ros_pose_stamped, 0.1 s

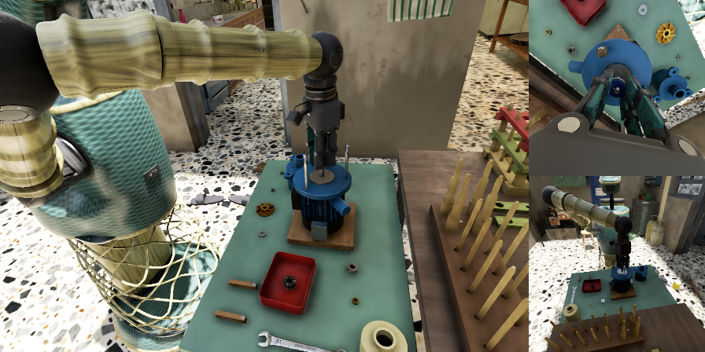R 715 80 223, 0 0 -100, -65 76 0, 23. Camera 891 -493 597, -42 71 -57, 89 43 -13
pose: {position: {x: 0.7154, y: 0.0798, z: 0.2233}, orientation: {x: 0.347, y: -0.938, z: 0.001, w: 0.002}}
gripper: {position: 0.0229}

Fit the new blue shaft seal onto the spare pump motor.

pose: {position: {x: 0.7146, y: 0.0801, z: 0.2179}, orientation: {x: 0.347, y: -0.938, z: 0.001, w: 0.002}}
gripper: {position: 0.0174}
